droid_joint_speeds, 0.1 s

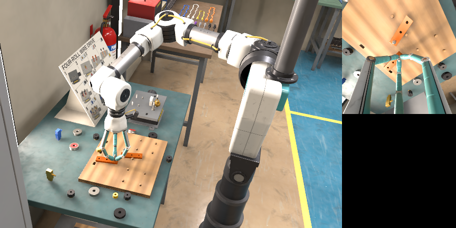R joints 92 21 -112 95 -90 69 139, 456 14 44, -1 0 -100, -42 91 0, 4, tips 0 -7 199, 7 5 199, -8 5 199. Torso joints 431. Camera 86 879 918, 17 -80 -57, -95 -29 12

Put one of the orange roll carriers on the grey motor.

[0.23, 0.31, 0.09, 0.25, 0.17, 0.17, -0.03, 0.92, 0.000, 0.000, 0.000, 0.000, 0.000, 0.000, 0.000, 0.000, 0.000, 0.000]
